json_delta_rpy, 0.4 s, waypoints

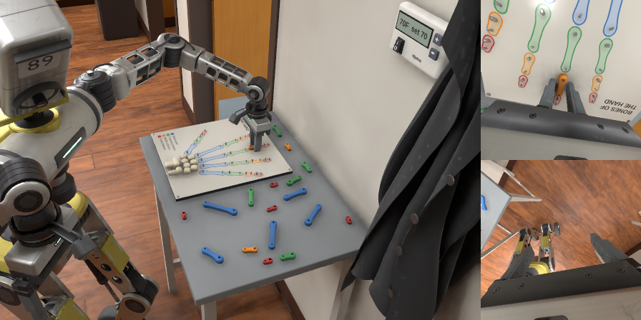R 265 -305 295, 0 0 -100, 0 -100 0, 110. L 420 485 25, 0 0 -100, -59 81 0, 22. Base. Camera 644 -665 910, -18 76 -63, 97 24 1

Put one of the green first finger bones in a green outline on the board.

{"right": {"position": {"x": -0.2, "y": 0.0, "z": 0.1}}, "left": {"position": {"x": 2.5, "y": -1.9, "z": 23.1}, "rotation": {"roll": 0.0, "pitch": 0.0, "yaw": 0.3}}, "base": {"forward": -0.1, "left": 0.0, "turn_left": 0.0}}
